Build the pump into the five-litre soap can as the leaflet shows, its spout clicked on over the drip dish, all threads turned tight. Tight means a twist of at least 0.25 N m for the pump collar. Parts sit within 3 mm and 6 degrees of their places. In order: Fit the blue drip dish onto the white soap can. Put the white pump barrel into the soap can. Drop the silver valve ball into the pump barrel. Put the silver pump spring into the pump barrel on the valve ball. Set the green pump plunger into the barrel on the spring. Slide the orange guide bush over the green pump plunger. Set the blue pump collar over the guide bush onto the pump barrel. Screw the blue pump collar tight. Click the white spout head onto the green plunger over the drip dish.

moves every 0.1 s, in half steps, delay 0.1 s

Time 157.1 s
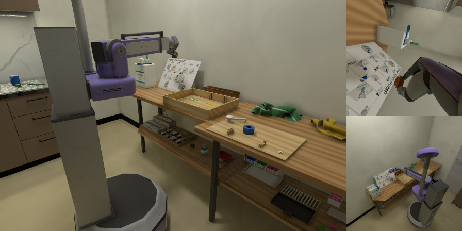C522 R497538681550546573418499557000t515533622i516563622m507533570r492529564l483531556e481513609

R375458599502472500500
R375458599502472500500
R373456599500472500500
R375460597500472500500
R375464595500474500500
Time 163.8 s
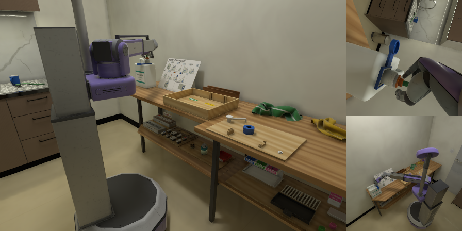C522 R435547732514550586401501516017t515522622i515573623m506536584r491531578l482532569e449518662

R496478476
R494470464m500500502
R494464458
R494466458
R494478470
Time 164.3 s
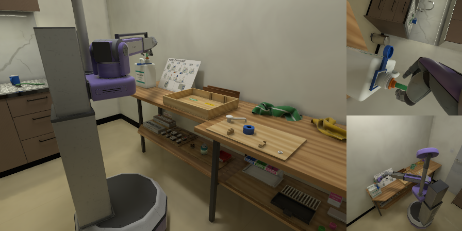C522 R433541725514550586401501516017t515522622i515573623m506536586r491531578l482532570e448514656

R496488482
hold
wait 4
Rt500499500i500502500m500500501
Rt500493501i501509500m499505509
Rt500481502i502519499m498521527
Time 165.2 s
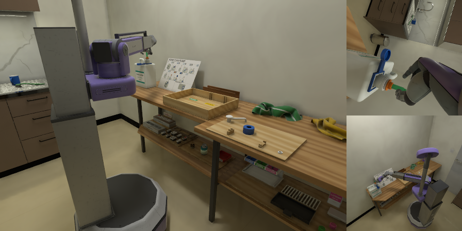C522 R433539722514550586401501516017t515522622i515573623m506536587r491531578l482532570e447511652

Rt500473501i505525497m497550534
Rt500475499i508522496m500559525
Rm502543509
Rm503524500
hold
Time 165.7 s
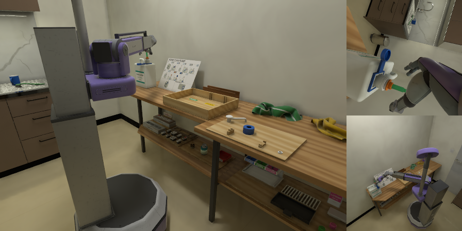C522 R433539722514550586401501516092t515492623i523602619m505596624r491531578l482532570e447511652

hold
R510500492498502502500t500504500i500497501m500495500
R522504482496506504500t500507500i500494502m500491500
R544510466492514506500t500510500i500491503m500488500
R562516452488522508500t500510500i500490503m500489500
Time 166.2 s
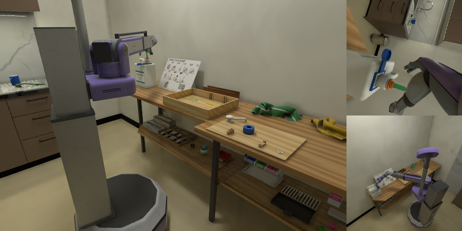C522 R435540721515551585402500518092t515494622i524601620m507600623r491531578l482532570e449511651

R586522437484530512500t500509500i500496501m500496500
R604528427482536516500t500503500i500496501m500497500
R614530419482538516500t500503500i500496501
R613530417482540516500t500500499i500499500m499500500
R615528415484540516500t500506500i500497501m500496500r500500499
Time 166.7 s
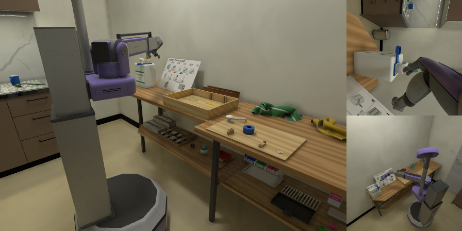C522 R456546705528563572409493542071t515504622i524591623m507590623r491531578l482532570e460514636

R615528415486540516500t500499500i500499500m500499500r499500500
R615528413486540516500t500501500m500499500r500500499
R613526411486542516500t500511499i500494500m500494499r500499497l501500499
R611524409488542516500t500500499i501500500m500501500r501500500l500500501
R611524405490542514500t500497500i500502500
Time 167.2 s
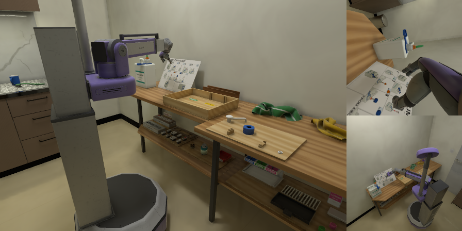C522 R485554683539576552430488570063t515509622i524587623m506587623r491531578l482532570e474517618

R607524403492540514500r500500501
R607524399492542514500
R605522397492542514500
R601520395494540512500
R599520393494540512500
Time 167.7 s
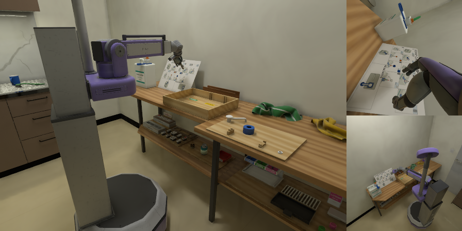C522 R511560659543585532460486591068t515506622i524589623m506589623r492531578l482532571e487520599

R597520389496542512500
R595520385496542512500
R591520383496542512500
R589522379496542512500
R585522379498542512500
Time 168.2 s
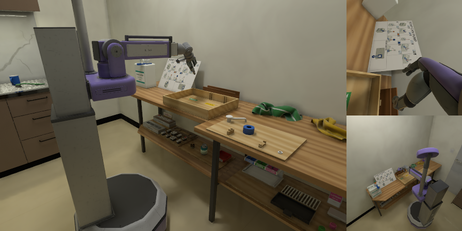C522 R535566631541590515495486599068t515506622i524589623m506589623r492531578l482532571e499522581

R581520378500542512500
R577520374500542512500
R573520372500542510500
R571520370500542510500
R565520368500542510500
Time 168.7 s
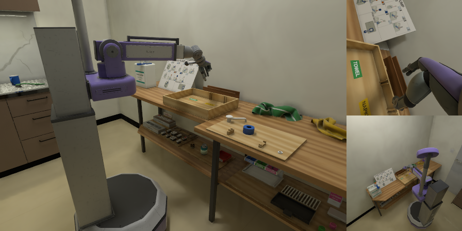C522 R554572600533594502531486594068t515506622i524589623m506589623r492531578l482532571e509525561

R563522364500544510500
R559522362502544510500
R557522362502544510500
R551522362502544510500
R547524360502544510500
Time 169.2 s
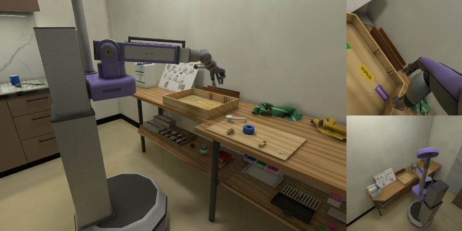C522 R568577566524597495564489576068t515506622i524589623m506589623r492531578l482532571e517528540

R543524358504544508500
R541524358504544508500
R537526356504546508500
R535528356506546508500
R533530354506546506500
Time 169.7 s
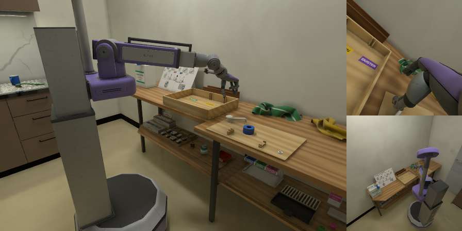C522 R578584531513599492588492547068t515506622i524589623m506589623r492531578l482532571e524532519

R531530356506546506500
R527534358506546506500
R525538360506548506500
R523544368506544506500
R521544384506538506500
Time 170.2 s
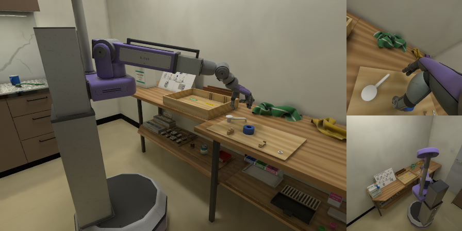C522 R585592496504600496600496509068t515506622i524589623m506589623r492531578l482532571e531539496

R515540410506530506500
R512532438504522504500
R506516468500512502500
R504506486
hold
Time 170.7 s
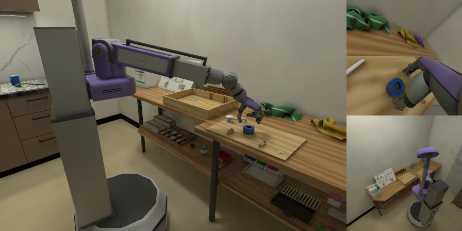C522 R588601476500600501599500485068t515506622i524589623m506589623r492531578l482532571e536545483

R500500500
hold
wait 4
R498500504
hold
hold
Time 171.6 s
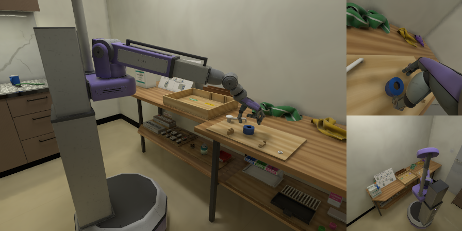C522 R588601476500600500599500485068t515506622i524589623m506589623r492531578l482532571e536546483

R498498500
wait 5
R500506500
R500514500
R500526500
R498534500
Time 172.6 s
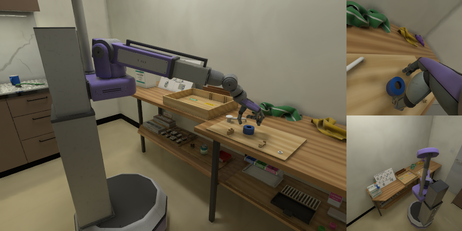C522 R588603476500600500599500485068t515506622i524589623m506589623r492531578l482532571e536547483

R500534500
R500528500t500502500m500498500
R500516500t500504500i500497500m500496500
R498506500
R498500500500502498500t500503500i500499500m500498500r500500499
